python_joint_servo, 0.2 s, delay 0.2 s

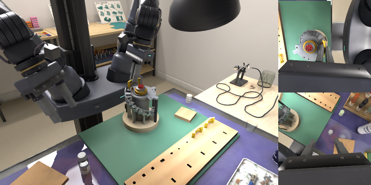R joints -46 -14 -50 125 -20 45 -32, 363 -260 199, 35 25 -91, 57 -82 0, 61. L joints -29 13 5 121 -5 51 -58, 305 29 181, -4 -26 -97, -99 10 1, 6. Torso joints 444. Base. Camera 795 -361 488, -66 56 -51, 65 76 0
right.servo_j([-0.808, -0.251, -0.874, 2.181, -0.344, 0.785, -0.552])
right.gripper.move(0.061)
left.servo_j([-0.501, 0.226, 0.084, 2.111, -0.094, 0.887, -1.018])
left.gripper.move(0.006)
torso.move(0.444)
base.move(0.000, 0.000, 0.000)

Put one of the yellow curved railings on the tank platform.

left.servo_j([-0.495, 0.246, 0.080, 2.128, -0.099, 0.850, -1.022])
left.gripper.move(0.007)
